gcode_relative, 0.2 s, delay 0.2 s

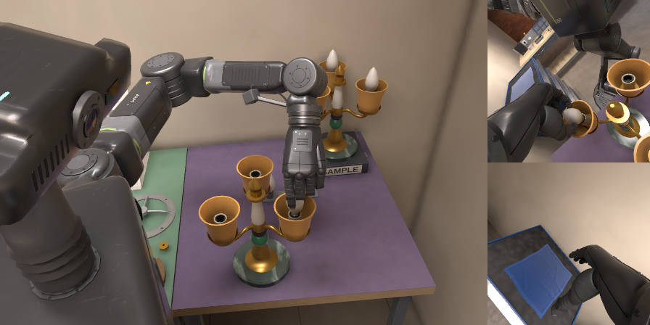R 339 -518 510, 0 0 -100, 100 0 0, 96, tips 15 -12 123, 21 106 124, 4 106 125, -13 107 122, -28 104 102. L 353 203 266, 0 0 -100, 50 87 0, 19, tips 13 -23 125, 18 -69 126, 6 -44 72, -10 -42 64, -22 -40 58. Base. Camera 91 -308 811, 24 74 -62, 93 -37 -8

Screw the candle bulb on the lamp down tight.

T2 G91 G1 X0.0 Y0.0 Z0.0 A0.0 B0.0 C0.0 S0.0
T2 M100 (thumb) -1.4 -5.5 -0.5
T2 M100 (index) 0.9 5.8 -0.8
